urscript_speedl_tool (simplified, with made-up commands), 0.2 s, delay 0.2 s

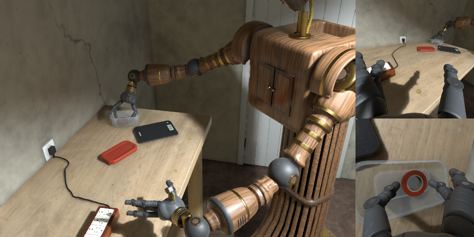R -339 898 1607, -32 86 -39, -93 -36 -3, 62, tips 0 -42 145, 23 78 145, 0 38 147, -23 78 145. L -124 796 883, -63 6 78, 78 2 63, 126, tips 0 76 145, 23 -103 129, 0 -74 147, -23 -102 129. Camera 936, -2 50 87, 100 4 0

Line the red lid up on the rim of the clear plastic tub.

right: speedl(in_tool([0.000, 0.000, 0.000, 0.00, 0.00, 0.00]), a=5)
right: rq_move(108)
right: set_thumb([0.000, 0.007, 0.000])
right: set_index([0.000, 0.037, -0.025])
right: set_middle([0.000, 0.000, 0.000])
right: set_ring([0.000, 0.033, -0.020])
left: speedl(in_tool([0.000, 0.000, 0.000, 0.00, 0.00, 0.00]), a=5)
left: rq_move(0)
left: set_thumb([0.000, 0.000, 0.000])
left: set_index([0.000, 0.000, 0.000])
left: set_middle([0.000, 0.000, 0.000])
left: set_ring([0.000, 0.000, 0.000])
